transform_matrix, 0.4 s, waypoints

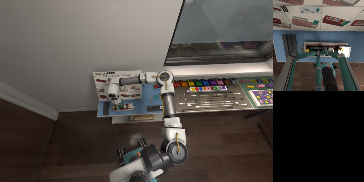R 512 -26 53, 0 -1 -100, -75 -66 1, 11, tips 0 -15 200, 11 6 200, -7 4 198. Base. Head -22 60. Camera 103 -31 1009, 46 -19 -87, -38 -92 0
matrix: 0.660 -0.751 -0.004 0.512 -0.751 -0.660 -0.010 -0.026 0.005 0.009 -1.000 0.053; gripper: 0.011; thumb: 0.000 -0.015 0.200; index: 0.011 0.006 0.200; middle: -0.007 0.004 0.198
base: 0.000 0.000 0.000
head: -0.392 1.049

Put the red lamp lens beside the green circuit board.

matrix: 0.660 -0.751 -0.004 0.512 -0.751 -0.660 -0.010 -0.027 0.005 0.009 -1.000 0.056; gripper: 0.021; thumb: 0.000 -0.017 0.200; index: 0.015 0.008 0.200; middle: -0.014 0.008 0.199
